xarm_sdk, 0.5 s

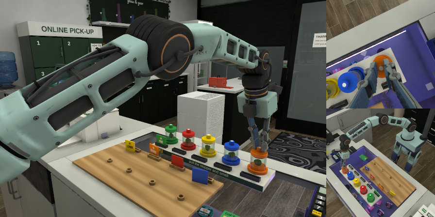R 767 -131 121, 29 -6 -96, -17 -99 1, 16. Base. Camera 53 -353 420, 72 65 -25, 67 -74 -1
arm.set_servo_cartesian([766.7, -131.1, 121.0, 179.6, -17.1, -9.5])
arm.set_gripper_position(99)
base.move(0.0, 0.0, 0.0)

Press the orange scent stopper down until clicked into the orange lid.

arm.set_servo_cartesian([766.9, -131.0, 118.3, 179.6, -17.0, -9.5])
arm.set_gripper_position(199)
